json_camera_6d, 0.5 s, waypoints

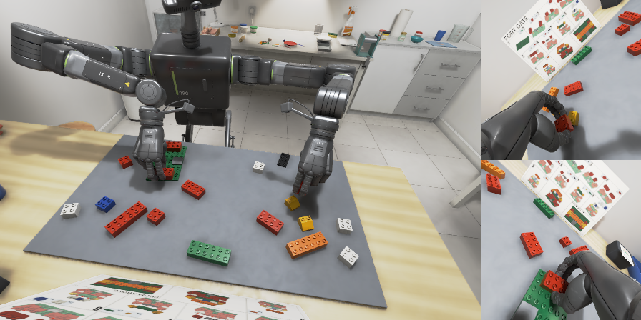R -235 35 668, -4 73 68, 0 68 -73, 26, tips 14 24 124, 24 65 125, 5 65 124, -10 43 56, -21 41 51. L 163 66 607, -5 74 67, 33 -62 71, 27, tips 15 -27 124, 24 -68 125, 7 -68 125, -10 -43 56, -22 -42 51. Base. Camera 525, 5 -74 -68
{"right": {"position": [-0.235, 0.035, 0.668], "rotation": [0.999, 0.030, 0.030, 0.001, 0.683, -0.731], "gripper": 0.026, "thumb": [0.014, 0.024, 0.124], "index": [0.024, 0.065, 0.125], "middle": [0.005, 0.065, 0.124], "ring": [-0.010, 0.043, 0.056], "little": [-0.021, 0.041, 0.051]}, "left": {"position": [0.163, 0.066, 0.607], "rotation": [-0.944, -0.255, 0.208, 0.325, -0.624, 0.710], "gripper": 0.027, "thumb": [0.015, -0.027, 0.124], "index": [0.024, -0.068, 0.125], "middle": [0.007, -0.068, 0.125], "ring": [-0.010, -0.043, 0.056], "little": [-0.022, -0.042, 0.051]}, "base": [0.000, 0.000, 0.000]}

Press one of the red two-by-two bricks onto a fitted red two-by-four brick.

{"right": {"position": [-0.236, 0.031, 0.667], "rotation": [0.999, 0.035, 0.036, 0.002, 0.690, -0.723], "gripper": 0.038, "thumb": [0.014, 0.017, 0.123], "index": [0.025, 0.073, 0.125], "middle": [0.004, 0.073, 0.124], "ring": [-0.010, 0.042, 0.057], "little": [-0.021, 0.041, 0.051]}, "left": {"position": [0.072, 0.042, 0.613], "rotation": [-0.817, -0.424, 0.391, 0.574, -0.527, 0.627], "gripper": 0.011, "thumb": [0.016, -0.040, 0.121], "index": [0.023, -0.062, 0.123], "middle": [0.006, -0.061, 0.123], "ring": [-0.010, -0.044, 0.055], "little": [-0.021, -0.041, 0.051]}, "base": [0.000, 0.000, 0.000]}
